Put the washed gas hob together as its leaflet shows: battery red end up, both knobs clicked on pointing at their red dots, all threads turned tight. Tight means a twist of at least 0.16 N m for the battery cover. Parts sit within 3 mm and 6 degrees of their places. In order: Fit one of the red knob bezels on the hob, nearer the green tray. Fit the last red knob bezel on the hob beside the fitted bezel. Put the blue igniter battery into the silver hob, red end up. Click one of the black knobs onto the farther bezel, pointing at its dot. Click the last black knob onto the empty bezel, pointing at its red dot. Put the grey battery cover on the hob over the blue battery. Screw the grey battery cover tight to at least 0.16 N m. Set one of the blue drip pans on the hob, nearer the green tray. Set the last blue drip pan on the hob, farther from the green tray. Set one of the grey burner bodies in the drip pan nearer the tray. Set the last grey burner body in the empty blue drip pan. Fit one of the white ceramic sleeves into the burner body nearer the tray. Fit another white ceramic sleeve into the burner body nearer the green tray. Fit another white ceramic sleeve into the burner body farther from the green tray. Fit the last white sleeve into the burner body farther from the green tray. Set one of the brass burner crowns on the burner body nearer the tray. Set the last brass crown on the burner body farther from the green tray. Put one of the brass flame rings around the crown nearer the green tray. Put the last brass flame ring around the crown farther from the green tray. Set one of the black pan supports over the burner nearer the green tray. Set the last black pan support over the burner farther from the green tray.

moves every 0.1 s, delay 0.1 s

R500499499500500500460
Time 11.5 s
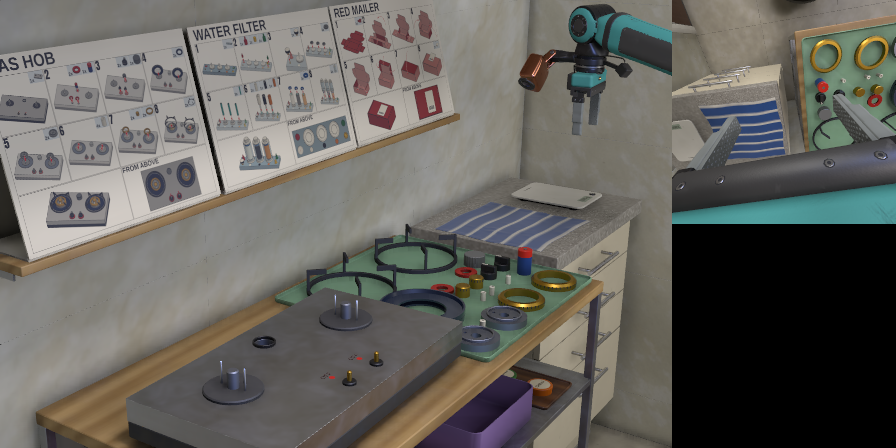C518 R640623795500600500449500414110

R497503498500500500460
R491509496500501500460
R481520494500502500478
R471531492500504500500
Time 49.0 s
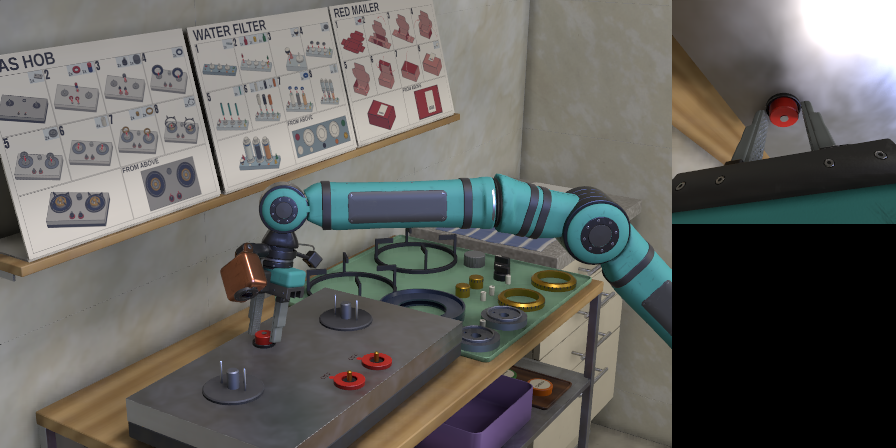C518 R468683647485597481579500438041

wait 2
R502490502
R504480503
R510470509
R517465517500502500500
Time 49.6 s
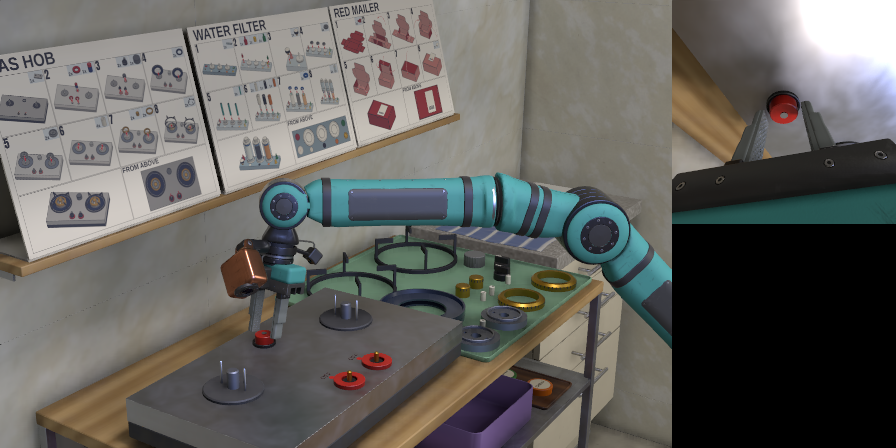C518 R468680647485597481579500438041

R529466529501505500500
R540471541501509499500
R551481551502513498500
R558490559502516498500
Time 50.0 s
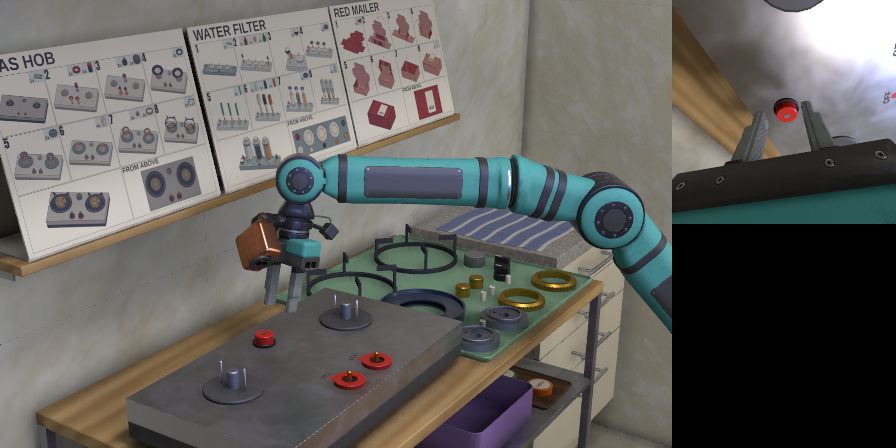C518 R477671656484597482575500434041

R561499563502519498500
R563505564502521498500
R564508565502523497500
R564510565503523497500
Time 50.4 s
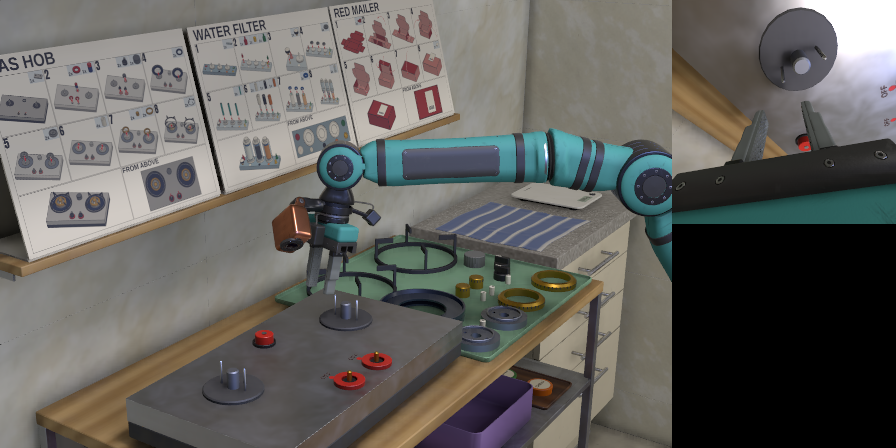C518 R495671674483598487561500420041

R564510565503524496500
R564510565503525496500
R564510565502526496500
R565511565502527496500
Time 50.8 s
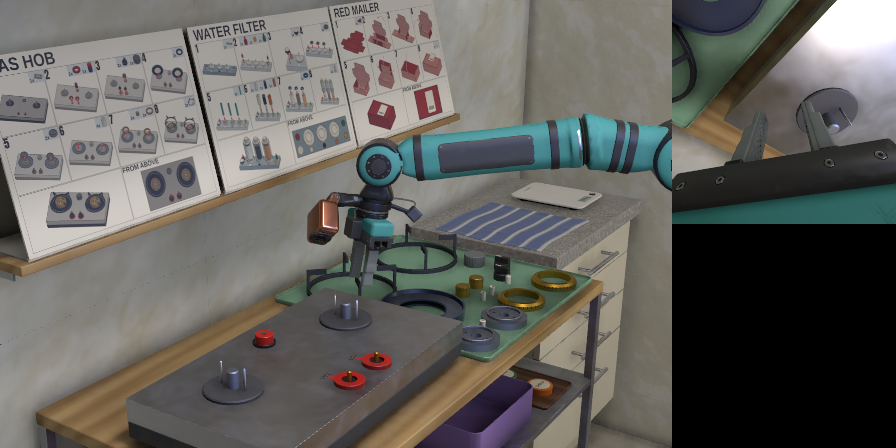C518 R514674694485599494538500408041

R565511565501527496500
R565511565501527495500
R564510564501527495500
R565510564501527495500
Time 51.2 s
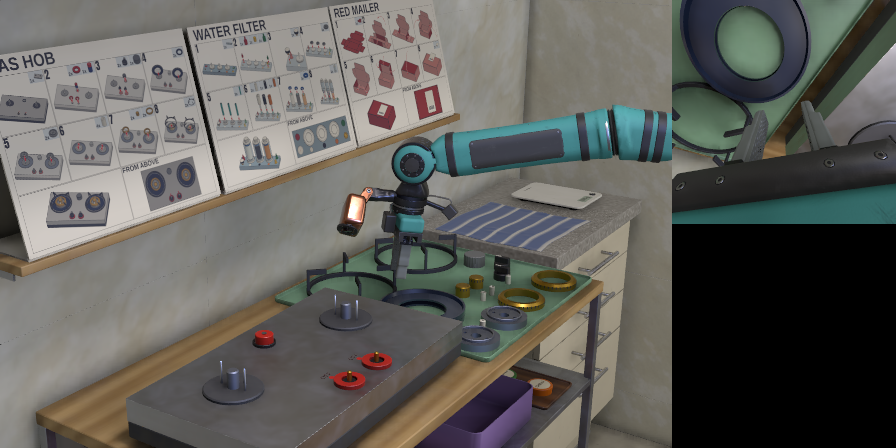C518 R533678714488599498510499401041

R565510564501527495500
R565510564500526496500
R564510564500526496500
R564510564500525496500
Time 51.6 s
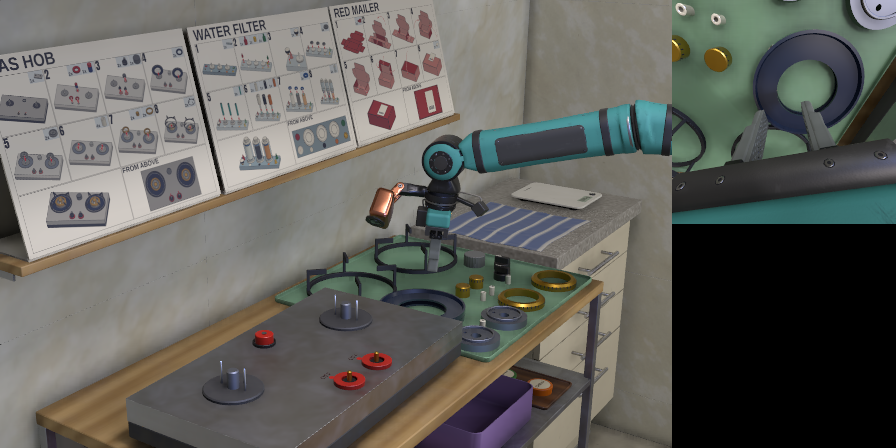C518 R553682733492600501482499402041

R564511564500524496500
R564511564499523496500
R563512563499521496500
R562512562499519496500
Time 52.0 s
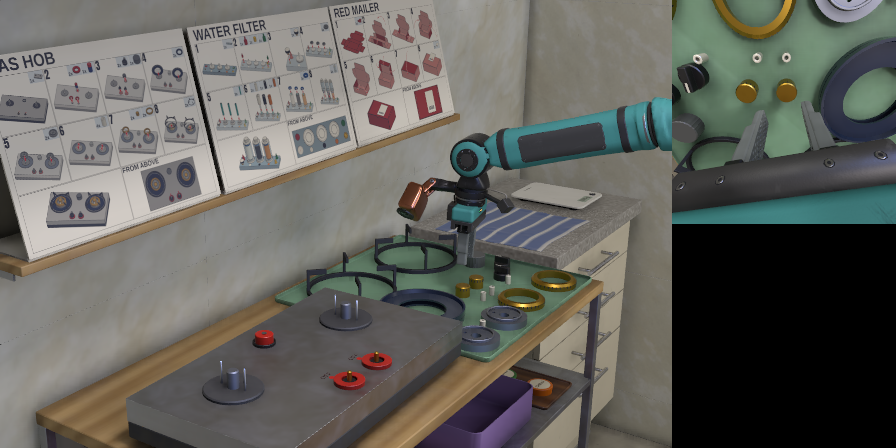C518 R572686753496600501458499409041

R557514556499516497500
R549515549500514498500
R538517537500510498500
R526518526
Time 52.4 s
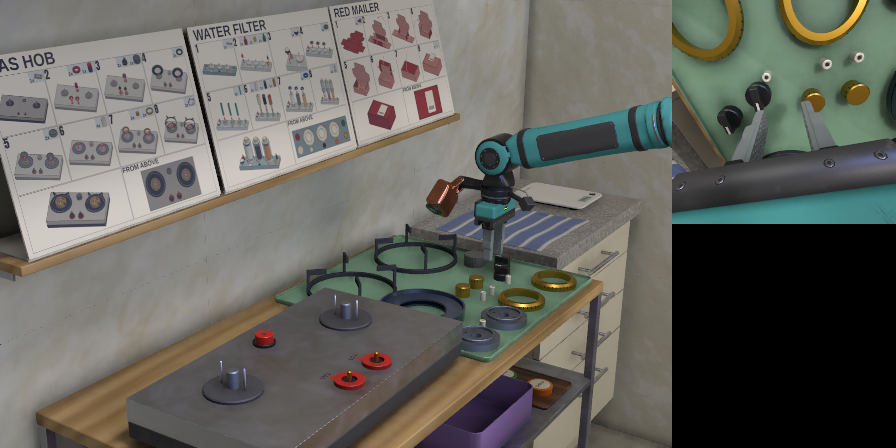C518 R589690770499600500442499418041

R515513515
R507508507
hold
hold
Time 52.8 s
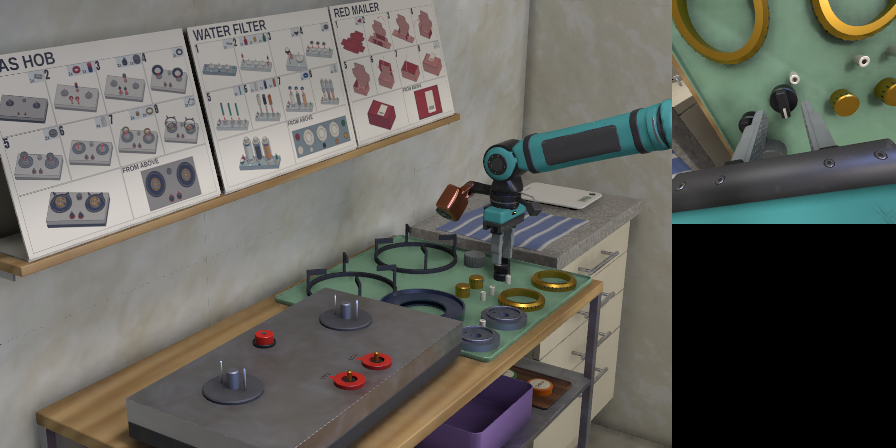C518 R594695775500600500440500420041

hold
R500499500500501500500
hold
R501501499500500500482
R502504498
R502509498
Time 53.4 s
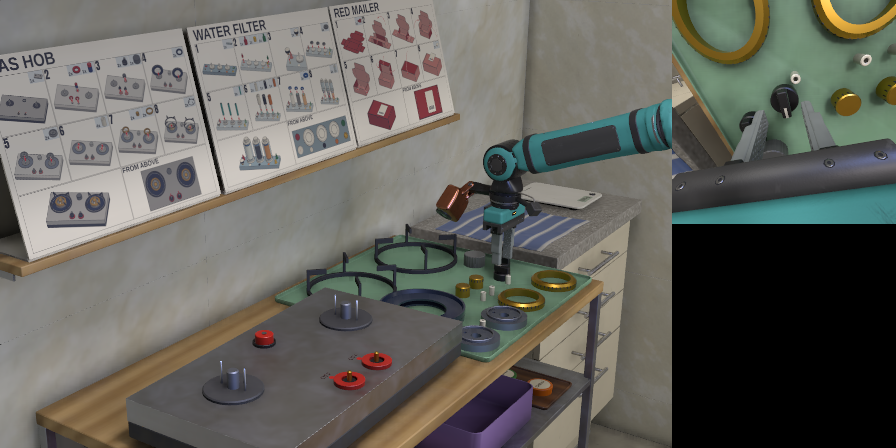C518 R594695775500600500439500421030

R501512498500499500500
R501514499
R501513499
R501509499
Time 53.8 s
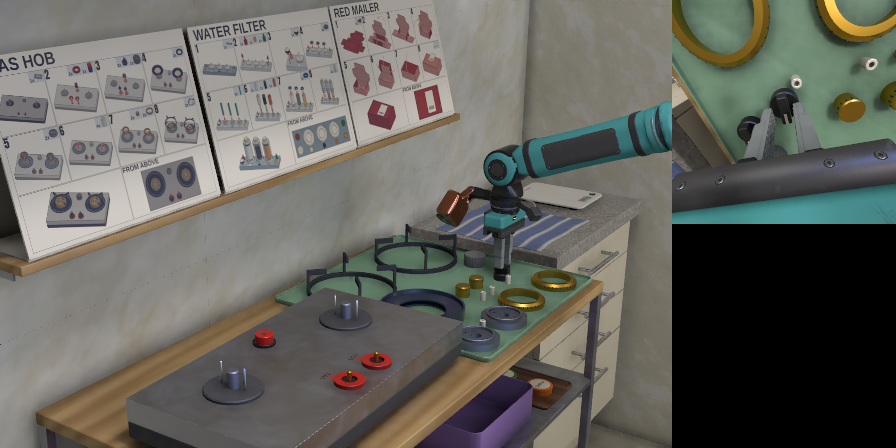C518 R594698775500600500440500420023

hold
hold
hold
hold
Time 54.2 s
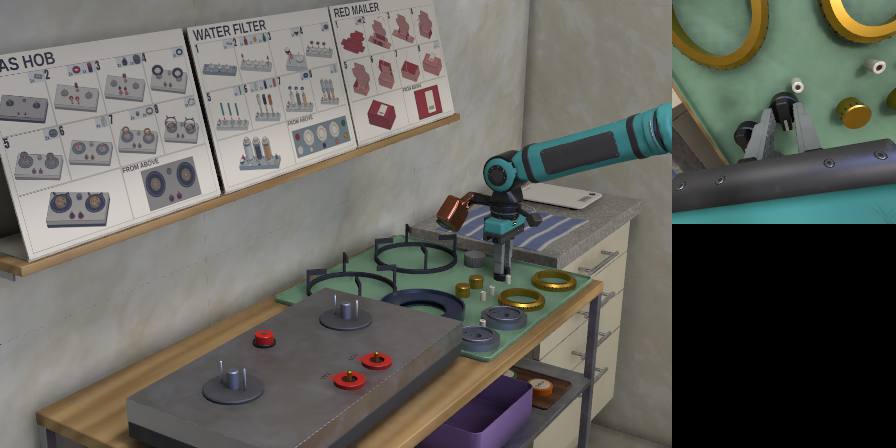C518 R594701775500600500440500420023

hold
hold
R500499499
hold
hold
R500499499500500500477
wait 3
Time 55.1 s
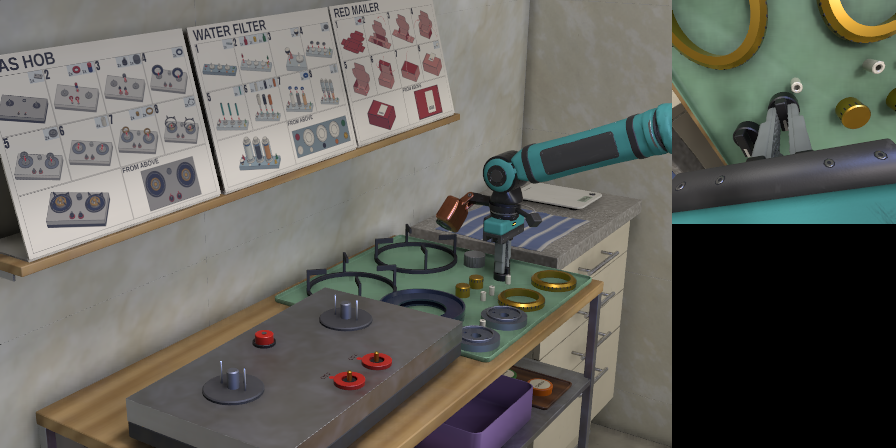C518 R594701774500600500440500420011

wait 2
R501490499
R500481498
R497472491
R492467483
R484468468
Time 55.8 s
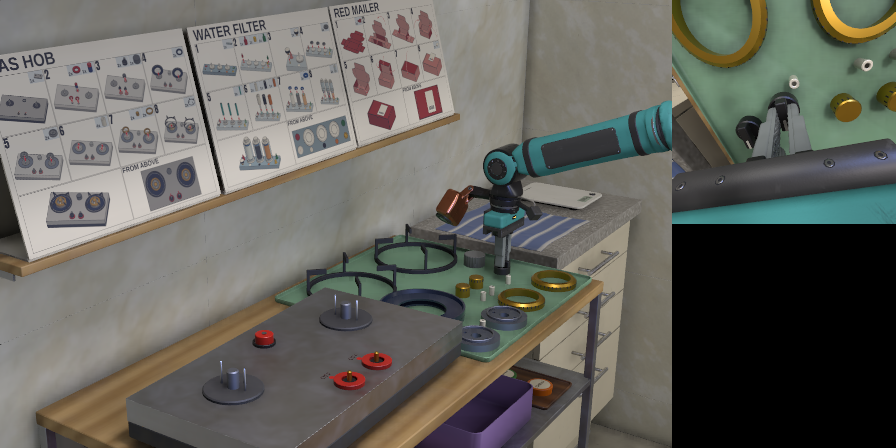C518 R594696773500600500440500420011

R476471454
R468476439
R463482430500499501500
R460486424
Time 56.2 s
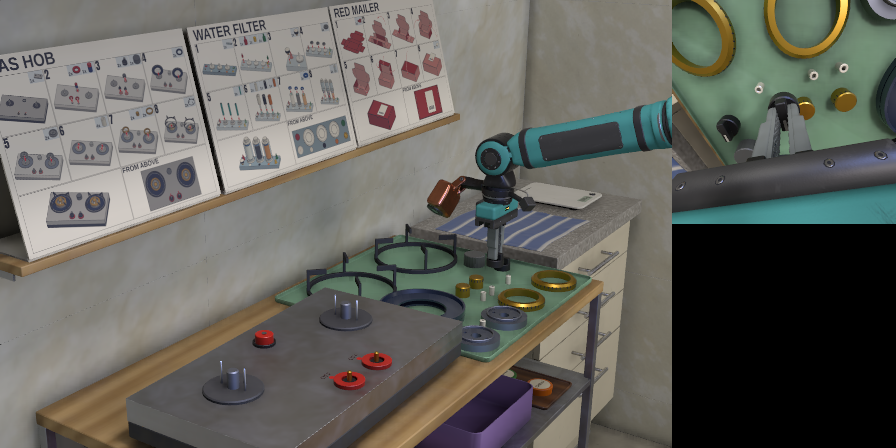C518 R586687760500600500440501420011

R459489422
R459490421
R459490421499499500500
R459490421
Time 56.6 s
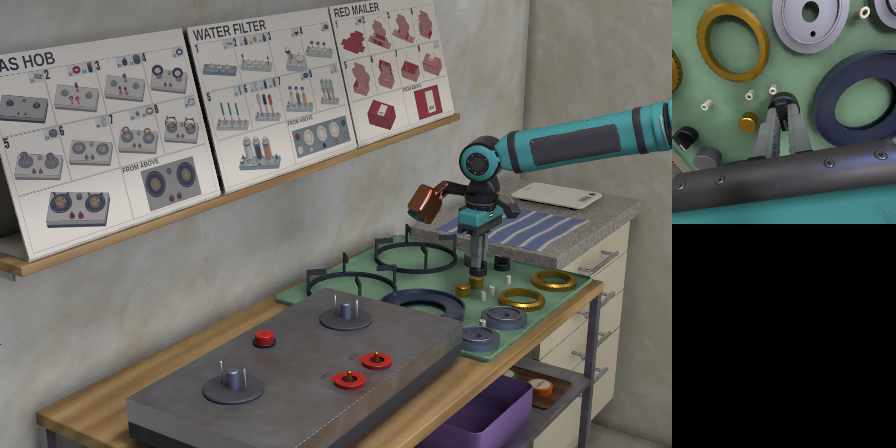C518 R573684737500600501441501419011

R459490421
R459490421
R459490422499499501500
R459490422
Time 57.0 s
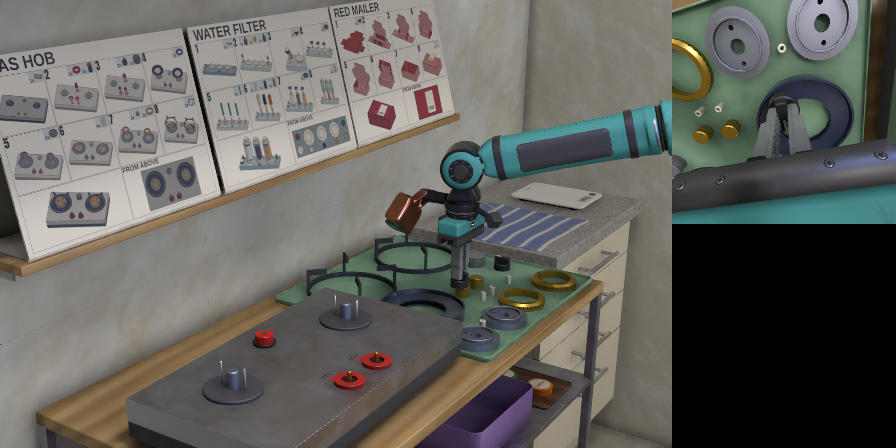C518 R561681713500600501441501419011

R459491422
R459490421499499500500
R459491421
R459490421499499500500
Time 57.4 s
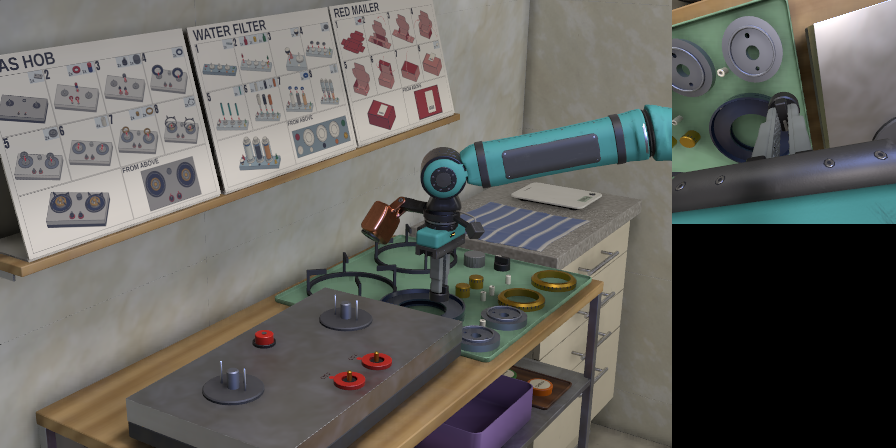C518 R548678689500600501442501418011

R459490422
R459490422
R459490422499499500500
R459490422
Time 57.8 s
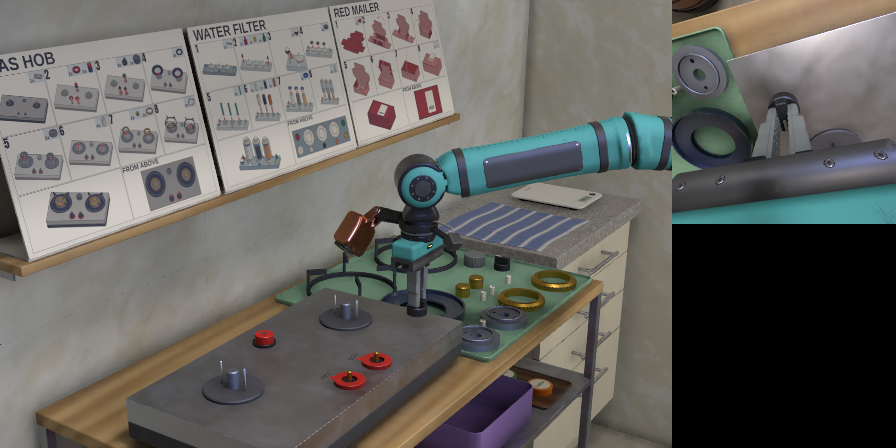C518 R535675665500600501443501418011

R459490422
R459491422500499501500
R459491422
R460492423
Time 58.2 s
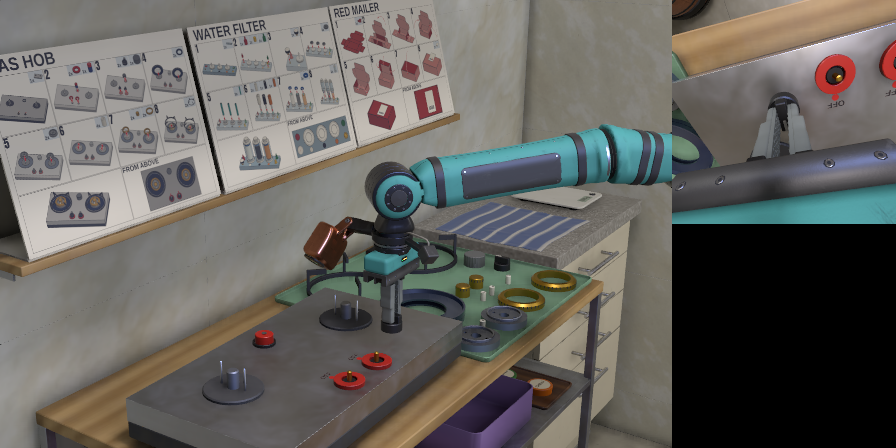C518 R522673641500600501444501417011

R462493426499499500500
R466496433
R470500443
R478506457
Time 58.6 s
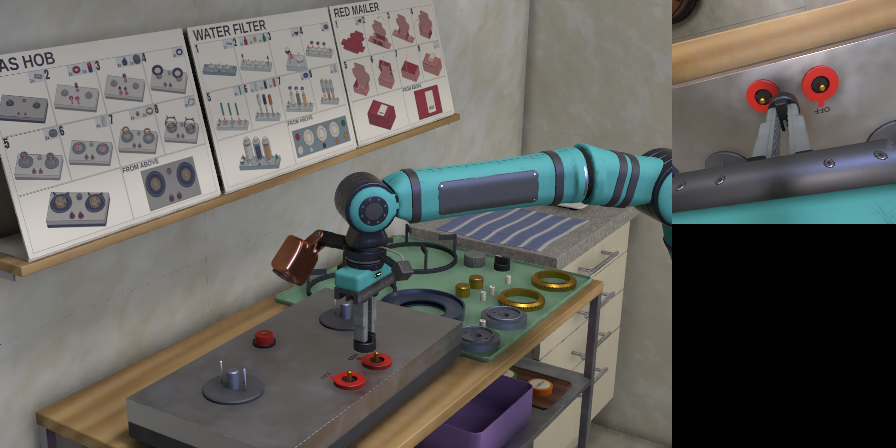C518 R510671619500600501445501417011

R485509470
R492508483
hold
hold
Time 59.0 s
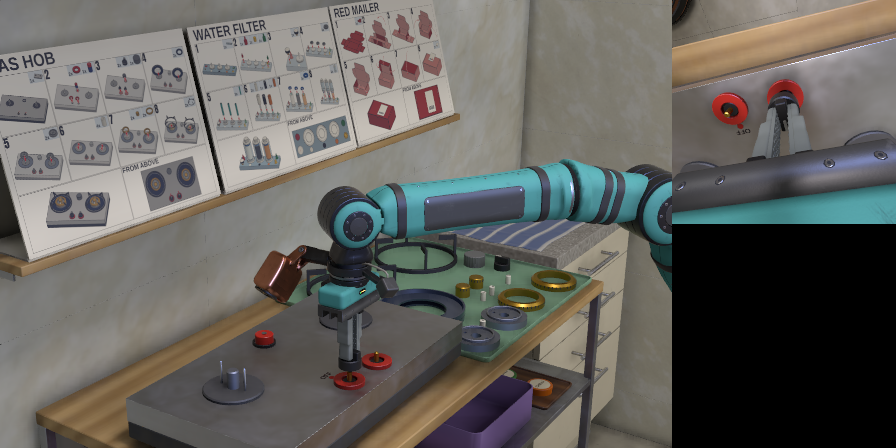C518 R505674610500600500445500417011

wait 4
R502498501
hold
hold
R502499501
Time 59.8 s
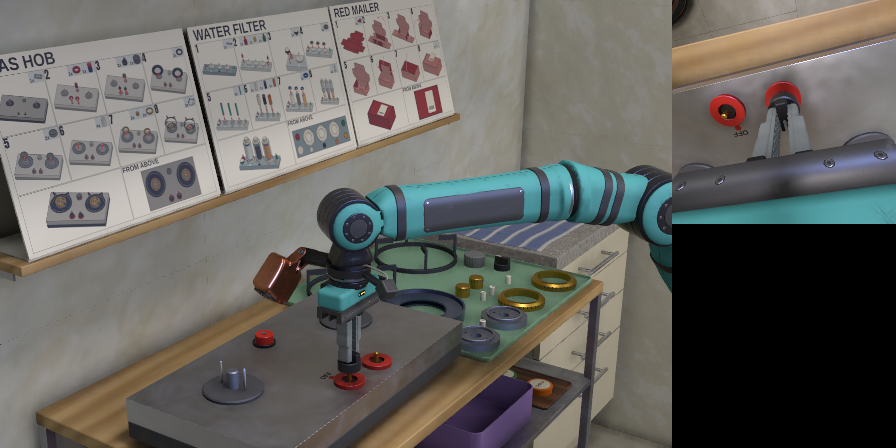C518 R505674609500600500445500417011

R502501501
R502503501
R502504501
R501505501
R501505501
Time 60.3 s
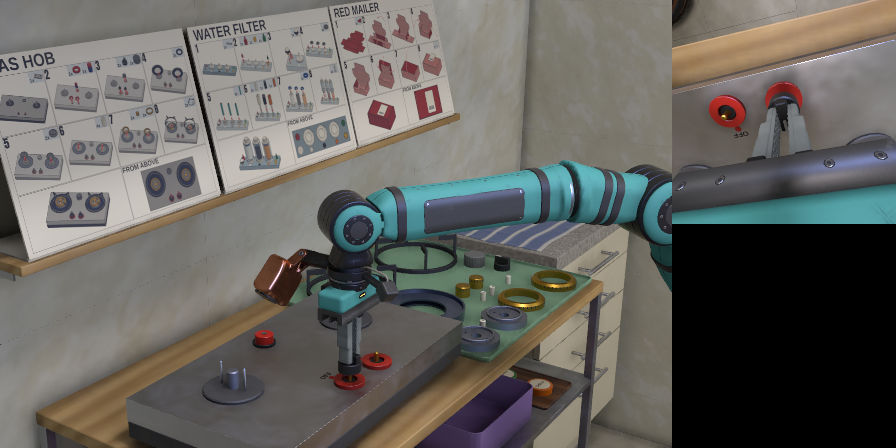C518 R505675609500600500445500417011

R501505501
R502505500
R502504500
R502503500
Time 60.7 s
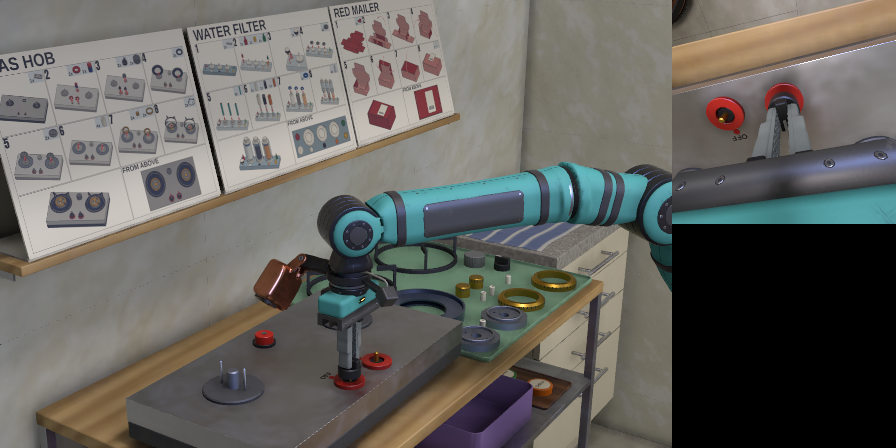C518 R505678610500600500445500417011

R501502500
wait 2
R501502500
R501505500
R501507500
R501509500
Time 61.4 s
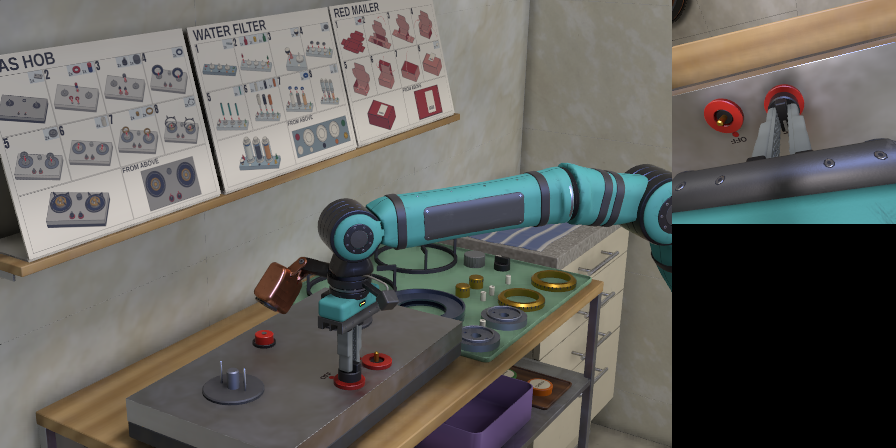C518 R505679609500600500445500417011

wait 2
R502505500
R501502500
R501499500
R502496500
hold
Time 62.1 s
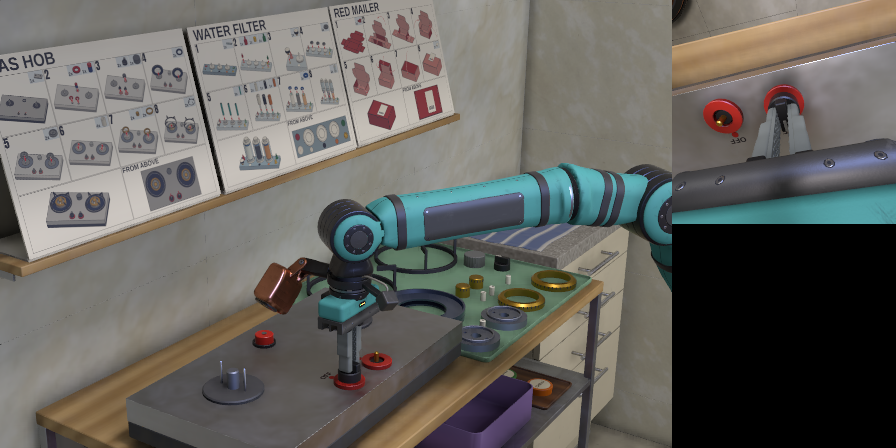C518 R505679609500600500445500417011

hold
hold
R502496500500500500510
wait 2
R501498501
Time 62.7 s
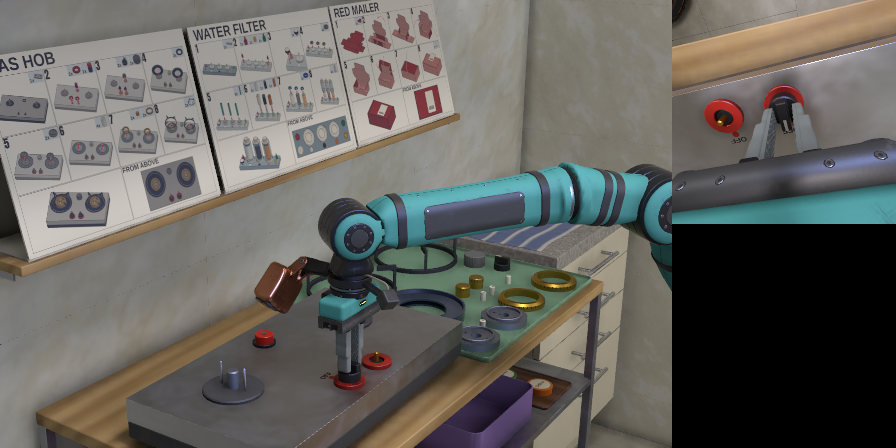C518 R505678609500600500445500417021

hold
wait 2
R501490500
R501482501
R503477503
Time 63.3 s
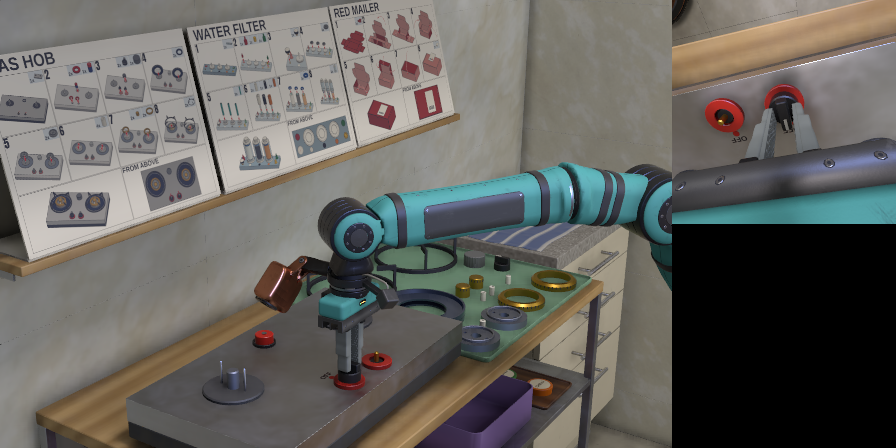C518 R505678610500600500445500417021

R505477508
R511483519
R517489531
R525496547
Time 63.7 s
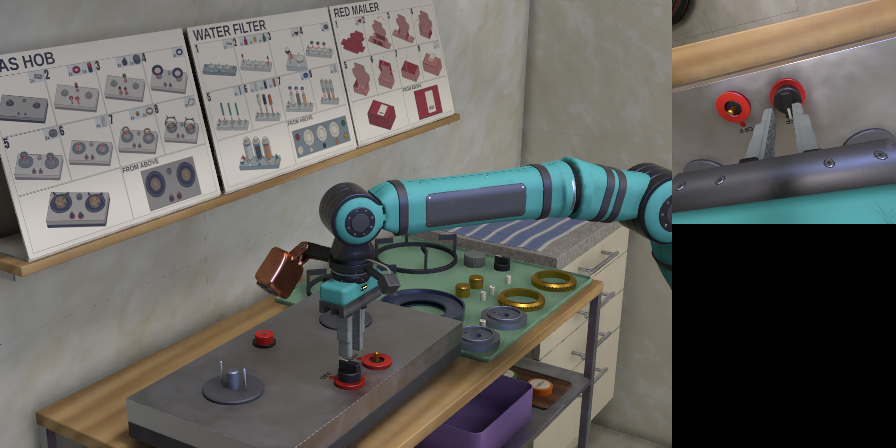C518 R506672611500600500445500417021

R531503560
R537506570500501500500
R540508576
R542509579
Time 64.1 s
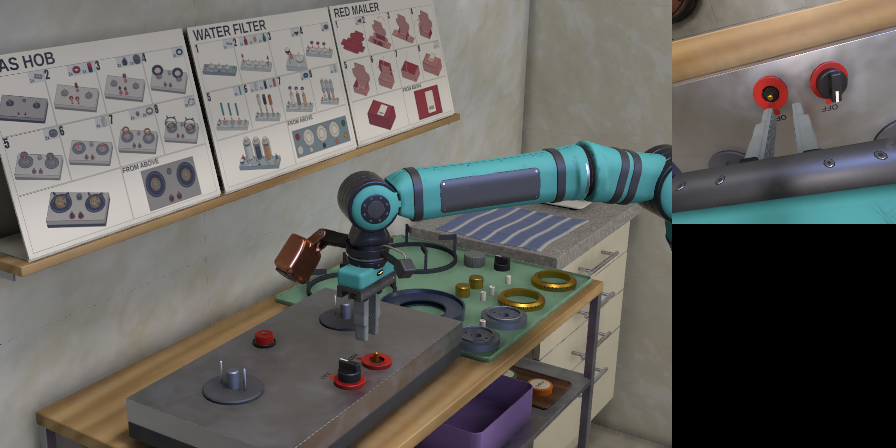C518 R514672627500600500444500417021

R542509581
R542510581501501500500
R543510581
R543510581
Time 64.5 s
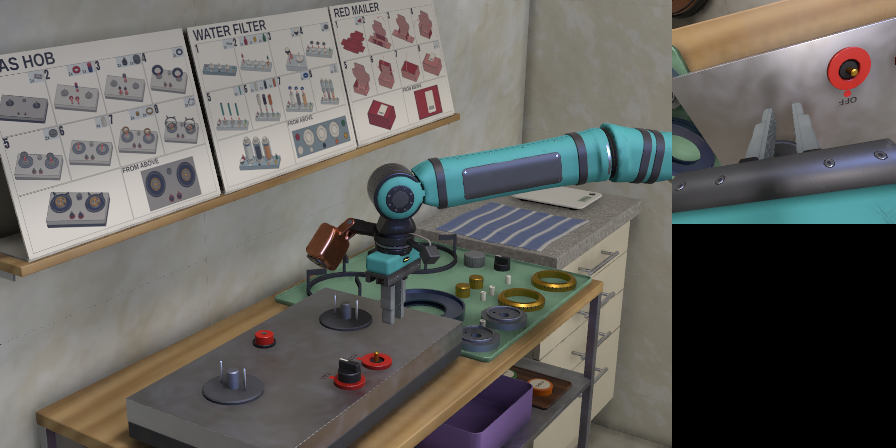C518 R526675651500600499444500417021

R543509581501501500500
R542509581
R542509581500501500500
R542510581500501500500
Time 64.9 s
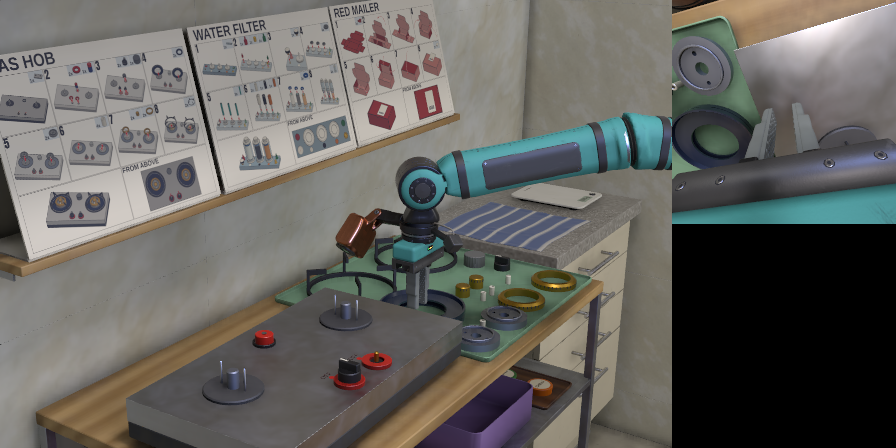C518 R539679676500600500443500418021

R543510582
R543510582501501500500
R542510582501501500500
R542509581
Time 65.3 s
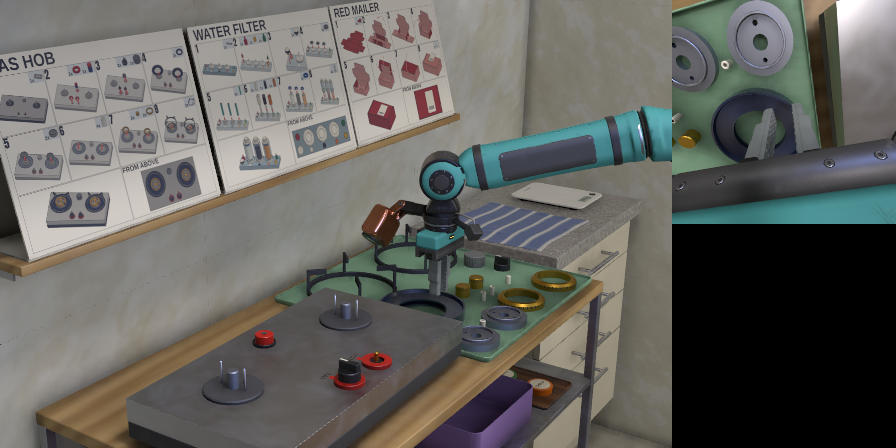C518 R552682701500600499442499418021

R542509581501501500500
R542510581501501500500
R542509582501501500500
R542510582501501500500
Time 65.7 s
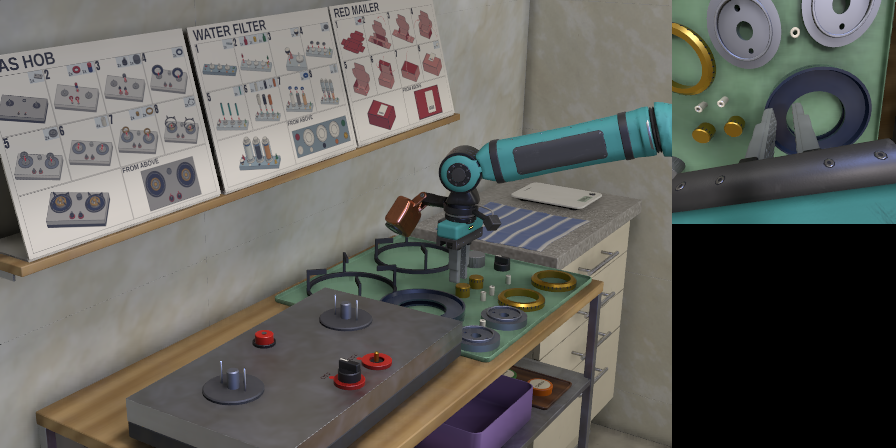C518 R564686725500600499441499419021

R542510582501501500500
R542510581
R542510581501501500500
R542510581
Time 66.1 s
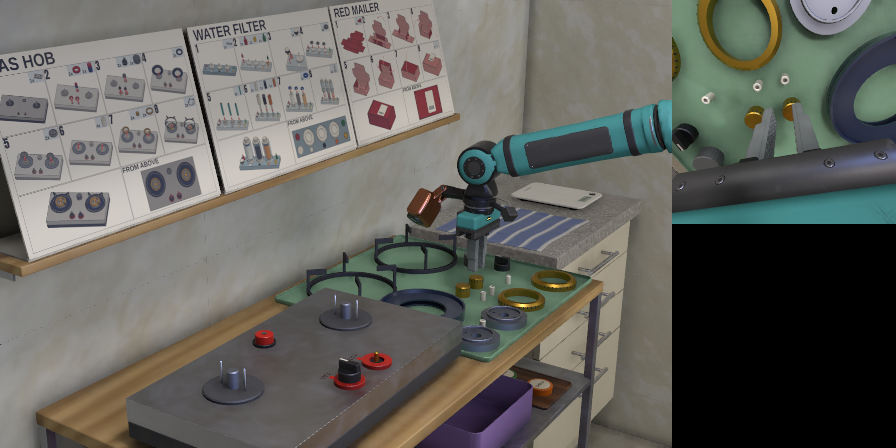C518 R577689750499600499440499420021

R541510580501501499500
R538509574
R533508566
R527505554
